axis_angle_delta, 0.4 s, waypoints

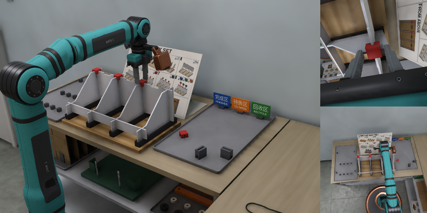R 604 -100 202, 0 0 -100, 98 -20 0, 43. Base. Camera -730 -896 827, 79 42 -44, 45 -89 -5

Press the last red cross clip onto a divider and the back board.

position: -1.5 -4.6 2.6; rotation: -0.02 -0.05 -1.00 7.3; gripper: 4.8
base: 0.0 0.0 0.0
